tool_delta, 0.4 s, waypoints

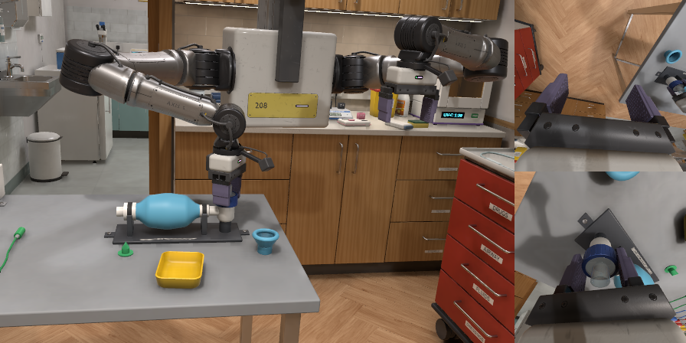R -49 379 1061, 1 100 0, -35 0 -94, 50. L 336 173 1063, 0 100 0, -97 0 -26, 94. Base. Camera 474, 2 29 96, 100 -6 0

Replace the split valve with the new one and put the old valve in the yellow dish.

R499500500499500486511 L500500500 B500500500
